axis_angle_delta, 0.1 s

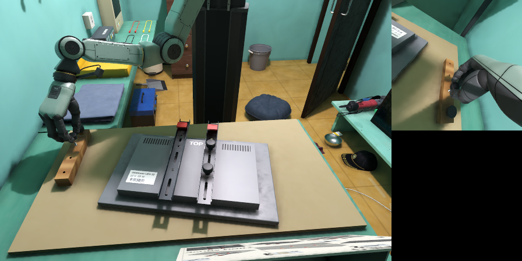R 605 -376 94, 0 0 -100, 99 -11 0, 18, tips 20 39 148, 31 75 150, 7 75 149, -13 49 74. Base. Camera 1128 142 595, -76 -16 -62, -20 98 -1

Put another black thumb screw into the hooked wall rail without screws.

position: 0.0 0.1 2.5; rotation: 0.82 0.56 -0.10 0.1; gripper: 0.3; thumb: 0.1 1.5 -0.4; index: -0.1 -1.0 -0.3; middle: 0.0 -0.8 -0.3; ring: 0.0 0.1 -0.3
base: 0.0 0.0 0.0
